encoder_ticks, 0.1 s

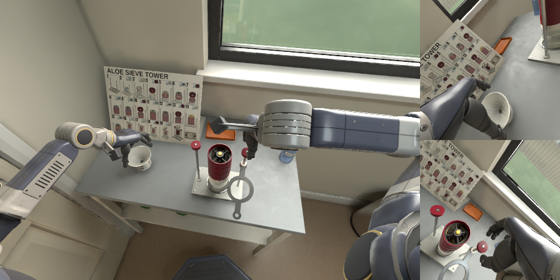R joints 45 88 -81 130 57 -100 89, 401 -140 270, 0 0 -100, 99 -17 0, 43, tips 15 18 124, 23 76 125, 6 76 125, -10 40 66, -22 39 60. L joints 63 57 -86 89 69 -58 -20, 523 227 105, 0 0 -100, -77 64 0, 96, tips 15 12 123, 23 -104 125, 6 -106 125, -10 -39 70, -22 -39 61. Torso joints 608. Base. Head -5 52. Camera 109 -6 683, 62 -6 -79, -9 -100 0
2555,3053,1130,3524,2701,915,3063,43,15,18,124,23,76,125,6,76,125,-10,40,66,-22,39,60,2769,2702,1074,3059,2834,1392,1823,96,15,12,123,23,-104,125,6,-106,125,-10,-39,70,-22,-39,61,608,0,0,2048,1990,2635

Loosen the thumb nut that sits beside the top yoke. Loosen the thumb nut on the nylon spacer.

2555,3054,1132,3524,2703,915,3062,44,15,17,124,23,75,125,6,76,125,-10,40,66,-21,38,60,2764,2664,1118,3059,2803,1355,1806,96,15,12,123,23,-106,124,6,-106,125,-10,-40,66,-21,-40,60,608,0,0,2048,1990,2635
